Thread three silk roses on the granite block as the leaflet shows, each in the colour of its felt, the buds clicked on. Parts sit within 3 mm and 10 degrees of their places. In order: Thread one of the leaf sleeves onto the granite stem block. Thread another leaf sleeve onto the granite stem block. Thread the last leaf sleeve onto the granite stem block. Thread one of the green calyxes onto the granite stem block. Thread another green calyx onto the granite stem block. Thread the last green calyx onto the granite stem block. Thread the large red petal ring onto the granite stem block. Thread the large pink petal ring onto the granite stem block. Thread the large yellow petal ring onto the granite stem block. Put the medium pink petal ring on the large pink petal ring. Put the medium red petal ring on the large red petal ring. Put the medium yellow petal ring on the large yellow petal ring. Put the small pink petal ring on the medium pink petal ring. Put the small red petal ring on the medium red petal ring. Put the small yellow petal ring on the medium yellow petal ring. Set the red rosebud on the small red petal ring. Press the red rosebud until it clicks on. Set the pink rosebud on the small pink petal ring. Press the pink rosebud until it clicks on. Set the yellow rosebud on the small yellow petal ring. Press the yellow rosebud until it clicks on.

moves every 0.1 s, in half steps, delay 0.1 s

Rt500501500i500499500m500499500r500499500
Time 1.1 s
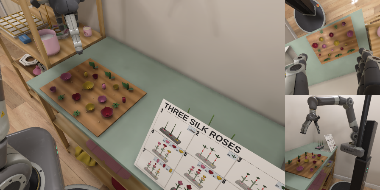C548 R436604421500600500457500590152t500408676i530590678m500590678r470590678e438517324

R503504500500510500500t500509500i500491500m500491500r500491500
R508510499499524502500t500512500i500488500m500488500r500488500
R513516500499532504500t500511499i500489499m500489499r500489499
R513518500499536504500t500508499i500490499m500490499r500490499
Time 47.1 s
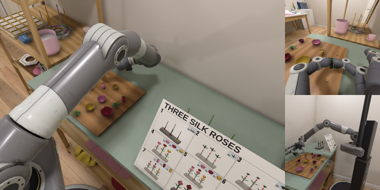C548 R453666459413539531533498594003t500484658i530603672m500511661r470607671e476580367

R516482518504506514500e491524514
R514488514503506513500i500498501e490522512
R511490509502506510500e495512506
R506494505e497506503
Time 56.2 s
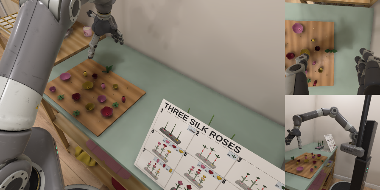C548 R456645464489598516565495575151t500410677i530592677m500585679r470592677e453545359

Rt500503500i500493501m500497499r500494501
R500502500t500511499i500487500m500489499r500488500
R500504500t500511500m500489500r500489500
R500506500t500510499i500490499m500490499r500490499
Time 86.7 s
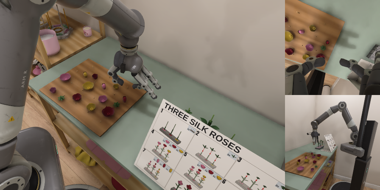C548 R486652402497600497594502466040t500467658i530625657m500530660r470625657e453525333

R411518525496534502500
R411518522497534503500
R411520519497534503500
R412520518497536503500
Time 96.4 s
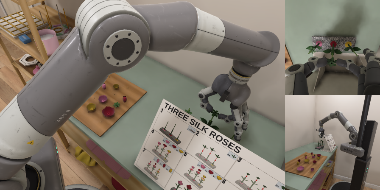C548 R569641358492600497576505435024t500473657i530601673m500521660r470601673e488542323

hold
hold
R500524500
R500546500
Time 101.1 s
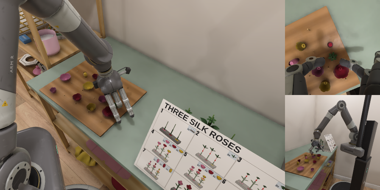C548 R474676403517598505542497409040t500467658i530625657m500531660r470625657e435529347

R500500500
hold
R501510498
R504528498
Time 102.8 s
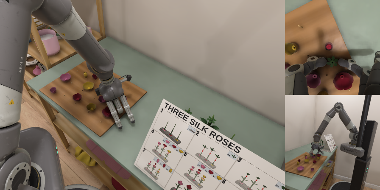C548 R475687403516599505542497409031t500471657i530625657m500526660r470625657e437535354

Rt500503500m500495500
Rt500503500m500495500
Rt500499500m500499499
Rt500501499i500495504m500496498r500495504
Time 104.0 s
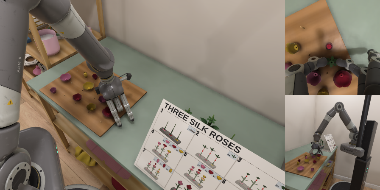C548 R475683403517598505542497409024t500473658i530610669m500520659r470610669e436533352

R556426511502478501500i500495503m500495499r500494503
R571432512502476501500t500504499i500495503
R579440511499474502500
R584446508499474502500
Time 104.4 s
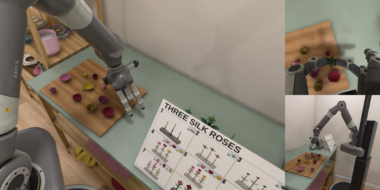C548 R486668405516598509556498417023t500473658i530603673m500520660r470602673e443527341

R590450502502474501500
R591454498502476501500
R592456493502476501500
R591458490502474501500
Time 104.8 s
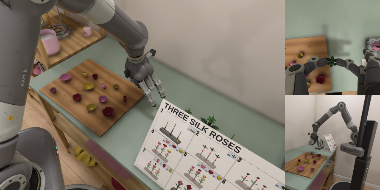C548 R506656406513599511571498430023t500474658i530601674m500520660r470601673e453526335

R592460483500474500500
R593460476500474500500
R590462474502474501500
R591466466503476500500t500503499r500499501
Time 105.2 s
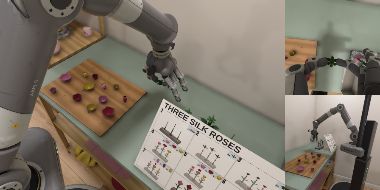C548 R526647403510599513584499446023t500474658i530601674m500520660r470601673e464528330

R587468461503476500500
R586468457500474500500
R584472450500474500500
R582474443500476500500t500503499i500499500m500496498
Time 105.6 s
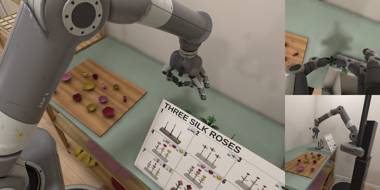C548 R546639395507599516593500463019t500475657i530601674m500518659r470600674e473531324

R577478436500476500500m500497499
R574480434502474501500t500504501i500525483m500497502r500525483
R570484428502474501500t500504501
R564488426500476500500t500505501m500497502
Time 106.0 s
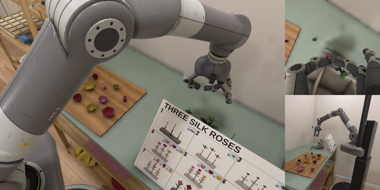C548 R563634381503598517598501482012t500478657i530604672m500514658r470605672e483535318

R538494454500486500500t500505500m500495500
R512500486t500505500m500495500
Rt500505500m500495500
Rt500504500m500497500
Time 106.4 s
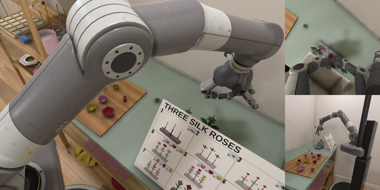C548 R572633371500598518600501494003t500483658i530624657m500509660r470624658e488539313

Rt500504500
R496504505500498500500t500496500m500509500
R480514517500496500500t500487500m500517500
R464526530500492500500t500481500m500522499
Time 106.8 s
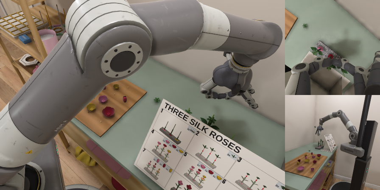C548 R572633372500598518600501494000t500486658i530625657m500509661r470624658e488539314

R450538544501488498500
R438546555500486497500m500509500
R434552560498486499500
R434552560500486500500
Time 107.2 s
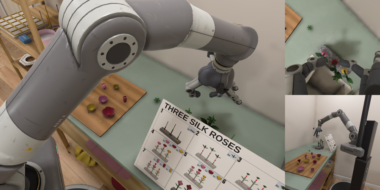C548 R561641381500598518600500502037t500469658i530625657m500529660r470624658e485537317

R436554558500486500500
R434554557500484497500
R433556559500484497500
R434556560501486498500
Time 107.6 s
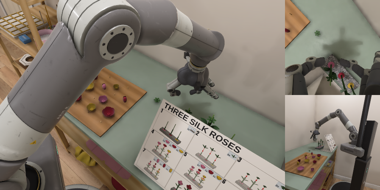C548 R547653394498599517599499514039t500467658i530625657m500530660r470624658e484538323

R437558557501486498500
R439560554501484498500
R442560551501484498500
R451558543501486498500
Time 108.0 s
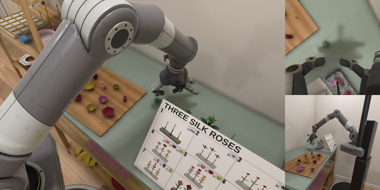C548 R532666406497598517597498526039t500467658i530625657m500530660r470624658e483542331

R467552530501490498500
R482540516500494500500
R493520505
hold
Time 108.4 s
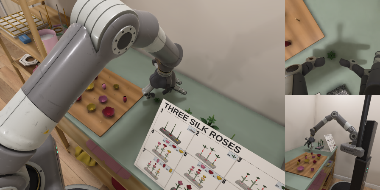C548 R524678413496599517594498533039t500467658i530625657m500530660r470624658e484548338

hold
R500498500
hold
R500500500
R500514500
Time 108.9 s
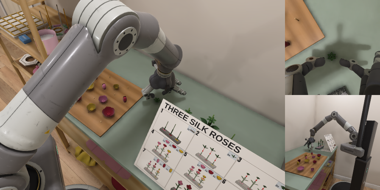C548 R524679413496598517594498533039t500467658i530625657m500530660r470624658e484548338

R499532502
R499540502
R499538502
R498530499
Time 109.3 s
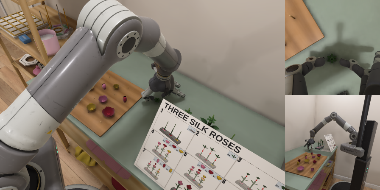C548 R524684414496599517594498534039t500467658i530625657m500530660r470624658e485551340

R500522500
R500512500
hold
hold
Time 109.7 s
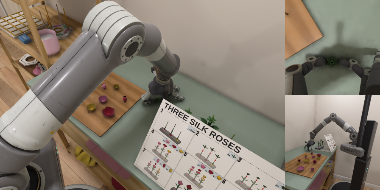C548 R524689414496598517594498533039t500468657i530625657m500530660r470624658e487554341

R501502498t500507501m500495500
R501500498
Rm500495500
Rt500503500m500495500
Rt500502500m500495500
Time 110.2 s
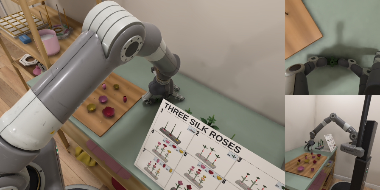C548 R524689414496598517594498533029t500473658i530625657m500526660r470624658e487554341

Rm500495500
Rt500498499m500499499
Rt500500499i500497502m500497498r500499501
Ri500493506m500496498r500494505
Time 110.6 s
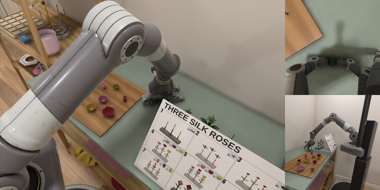C548 R524689414496598517594498533025t500474658i530625657m500523661r470624658e487554341

Rt500503499i500493506m500495498r500492507
Ri500492506m500496499r500491507
Ri500492506m500496499
R497500500t500503499i500492506r500492506
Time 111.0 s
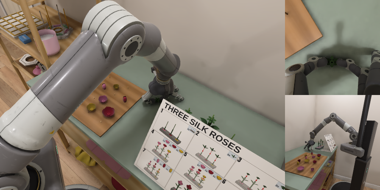C548 R524689414497598517594497533024t500474658i530617663m500521659r470620661e487554341

R497488500i500492505r500492506
R500472500t500504499i500492505
R511446496r500492505
R523424491i500494503r500494504
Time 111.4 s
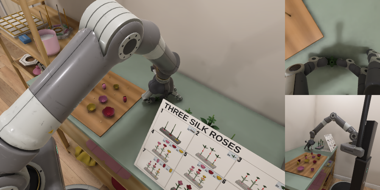C548 R524686414497598517594497534023t500474658i530607670m500521660r470613667e485552340

R540416484r500495503
R553420477i500496502r500494503e510482464
R563428472500498503500e515490463
R568434466
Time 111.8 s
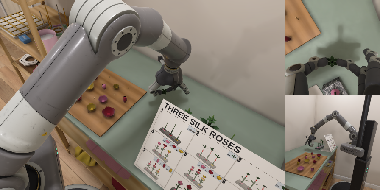C548 R532668411497598517594497533023t500475658i530601673m500521660r470606671e485545333

R567438460499500502500m500495498r500497502
R567442454
R568446450499500502500
R568450447
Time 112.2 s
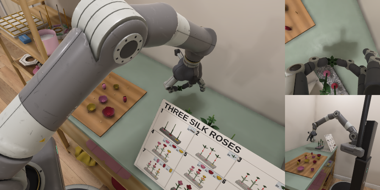C548 R547654402496598517594498534023t500475658i530600674m500521660r470601673e487544327

R567454441
R564456436499500502500
R562458432
R559462429
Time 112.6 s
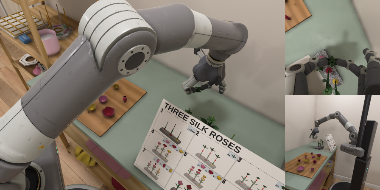C548 R562643389495599516594499534023t500475658i530600674m500521660r470600674e491544321

R556464424
R553468421
R551476417500500503500
R546484414
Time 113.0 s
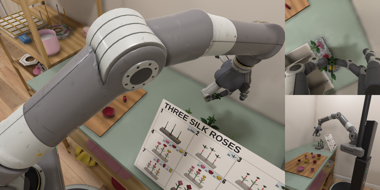C548 R575635372494599516594500534023t500475658i530600674m500521660r470600674e495545314

R542496410
R533510410
R524534421
R517552439499500502500
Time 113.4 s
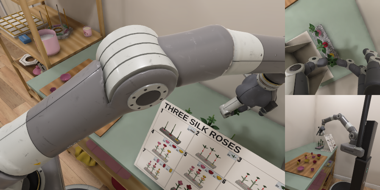C548 R584634353493598516594501534023t500475658i530600674m500521660r470600674e499548306

R510556464
R503548484
R499526494
hold
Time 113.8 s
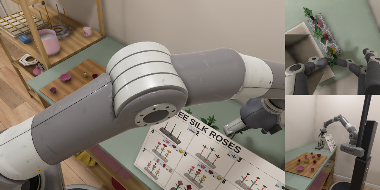C548 R587645343492598516594502534023t500475658i530600674m500521660r470600674e502551302

hold
hold
R497506503
R497512503
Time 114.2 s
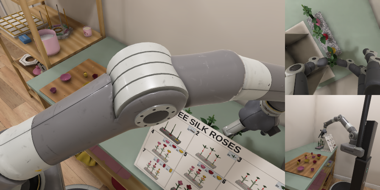C548 R587647343492598516594502534023t500475658i530600674m500521660r470600674e502551302

R499516502
R500516500
R500512500
hold
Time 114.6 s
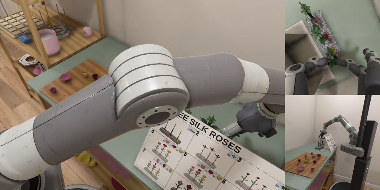C548 R586650344492598516594502534023t500475658i530600674m500521660r470600674e502552302

hold
hold
R500524500
R500546500e514516493
R500546500
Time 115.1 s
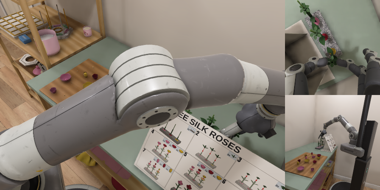C548 R586652344492598516594502534023t500475658i530600674m500521660r470600674e503553302

R498530499
R498512499
hold
R501500498
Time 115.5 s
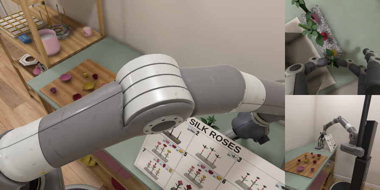C548 R586659344492598516594502534023t500475658i530600674m500521660r470600674e505555301

R500500500
Rt500502499m500496499
R500498500t500501500m500499500
Rt500499500m500501500
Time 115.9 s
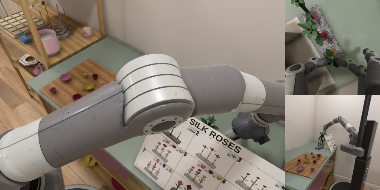C548 R586659344492598516594502534023t500475658i530600674m500521660r470600674e505555301

R500496500t500498500m500502500
R500494500t500496500m500503500
R500484500t500495500m500504500
R500470500i500512493m500505500r500512493
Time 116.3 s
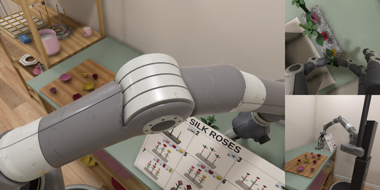C548 R586659344492598516594502534027t500473658i530600674m500523660r470600674e505555301

R500448500i500516490r500516490
R499438502500502500500t500499500i500518488r500519487
R495446503500512500500i500513490
R491460505502524501500i500509493r500509493
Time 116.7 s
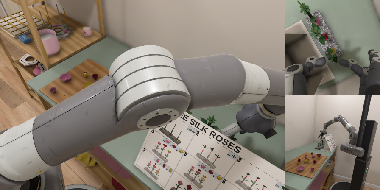C548 R586648344493598516594501534035t500469658i530615665m500528660r470615665e502551301

R487466510502528501500i500505495r500505495
R485468511503530500500i500503497
R483470514503530500500r500504497
R484472513501528498500
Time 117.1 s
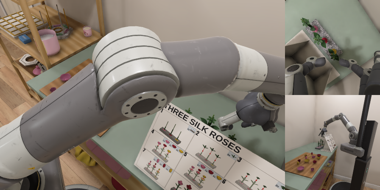C548 R584640346497598519599501514036t500469658i530623658m500528660r470620661e497544302

R484472513501528498500
R480472515503528500500r500502499
R480478515502528501500
R483486514500526500500
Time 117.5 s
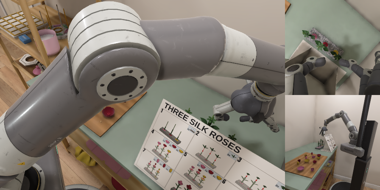C548 R580634349502598520600500491036t500469658i530624657m500528660r470625656e490537303

R489494509500516500500
hold
hold
hold
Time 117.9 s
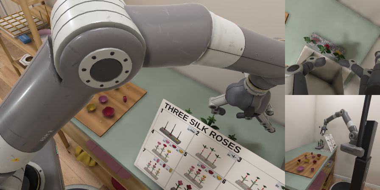C548 R577632351504598520598500479036t500469658i530624657m500528660r470624658e486534304

hold
Rt500493508m500507507
Rt500477518m500526517
Rt500456520m500548518
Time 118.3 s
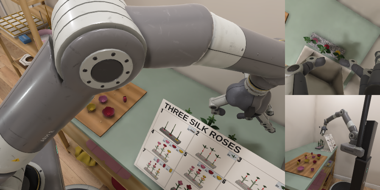C548 R578632351504598520598500479043t500466662i530624657m500532665r470624658e487534304

Rt500448511m500552510
Rt500464503
Rt500476497m500517498
hold
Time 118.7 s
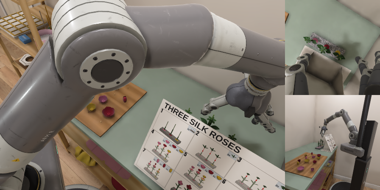C548 R578632351504598520598500479149t500415678i530624657m500588679r470624658e487534304

hold
R492502519500492500500t500503499m500497500
R481508541500484500500t500512500m500489500
R467512561500476500500t500511499m500489499
